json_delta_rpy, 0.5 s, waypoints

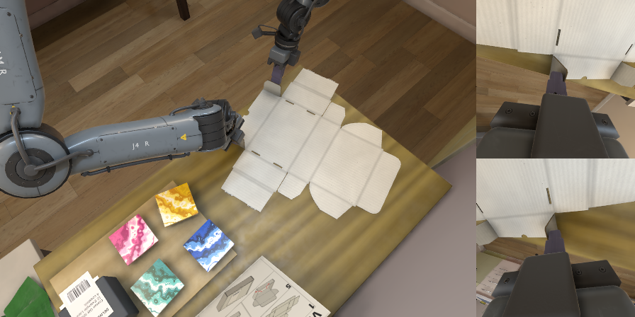R 278 -126 65, 0 28 -96, 0 -96 -28, 0. L 280 118 65, 0 -28 -96, 0 -96 28, 0. Base. Camera 525 -438 814, -25 33 -91, 84 53 -4

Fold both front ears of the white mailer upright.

{"right": {"position": {"x": 0.9, "y": 52.5, "z": -35.6}, "rotation": {"roll": -0.6, "pitch": 0.3, "yaw": 0.0}}, "left": {"position": {"x": -0.1, "y": -51.1, "z": -35.8}, "rotation": {"roll": 0.5, "pitch": 0.0, "yaw": 0.0}, "grip": 0.01}, "base": {"forward": 0.0, "left": 0.1, "turn_left": 0.0}}
